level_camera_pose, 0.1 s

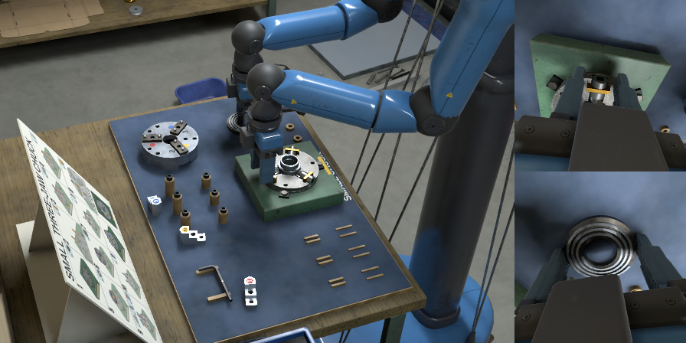R 18 1223 1563, 0 100 0, -18 0 98, 88. L 52 1174 1334, 0 100 0, -35 0 94, 39. Base. Camera 1250, 2 66 75, 100 -4 0
R505806641500600500482500598088 L513793583500600500465500594039 B500500500

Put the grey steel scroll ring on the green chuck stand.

R504806641500600500482500598078 L513794583500600500465500594044
